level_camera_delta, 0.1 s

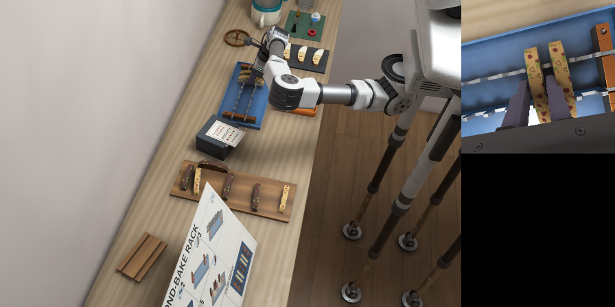R 103 1197 1358, -36 93 9, 25 1 97, 22. Base. Camera 2107, 1 77 63, 100 -2 0

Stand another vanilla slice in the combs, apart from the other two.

R500474496500499500500
